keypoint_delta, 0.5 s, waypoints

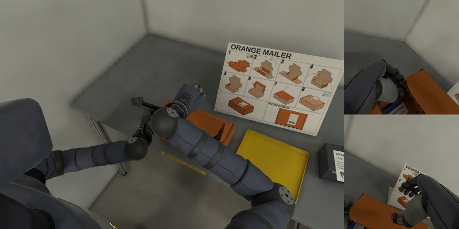R 7 563 502, 8 89 44, 49 -42 76, 53, tips 15 13 124, 21 81 125, 4 81 125, -12 81 122, -27 83 110. L -74 684 563, 72 41 55, 61 0 -80, 0, tips 16 -41 123, 21 -56 125, 4 -55 124, -13 -54 121, -27 -54 109. Base. Camera 1675, -6 78 63, 100 7 0

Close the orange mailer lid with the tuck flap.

R499536493498501496502498504t500500500i500500500m500500500r500500500 L501502501499503498499503498t500499500i500500499m500500500r500501500l500499499
